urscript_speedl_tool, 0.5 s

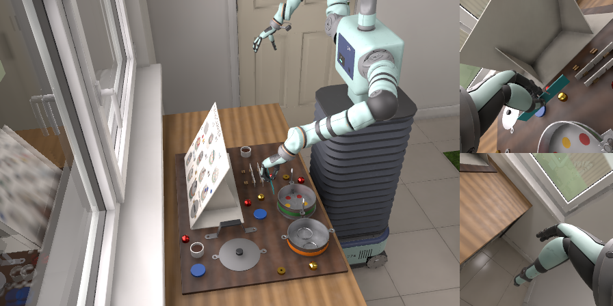R 138 895 2015, 0 100 0, -99 0 -14, 81, tips 13 -10 103, 18 89 104, 3 90 105. L 102 1025 1189, -1 100 0, 99 0 12, 0, tips 13 -34 104, 20 -45 105, 5 -45 105. Base. Camera 1954, -3 61 80, 100 4 0

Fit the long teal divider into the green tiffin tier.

speedl(in_tool([0.001, 0.000, 0.000, 0.00, 0.00, 0.00]), a=5) # right
rq_move(0) # right
set_thumb([0.000, 0.000, 0.000]) # right
set_index([0.000, 0.000, 0.000]) # right
set_middle([0.000, 0.000, 0.000]) # right
speedl(in_tool([-0.078, 0.162, 0.062, 0.00, 0.00, 0.02]), a=5) # left
rq_move(255) # left
set_thumb([0.000, 0.000, 0.000]) # left
set_index([0.000, 0.000, 0.000]) # left
set_middle([0.000, 0.000, 0.000]) # left
set_base([0.000, 0.000, 0.000])
